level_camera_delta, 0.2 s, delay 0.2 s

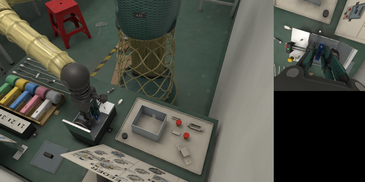R -209 691 415, 0 100 0, -42 0 -91, 23. Base. Camera 815, -3 79 61, 100 4 0

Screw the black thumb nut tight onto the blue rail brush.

R500491500500500500497 B500500500
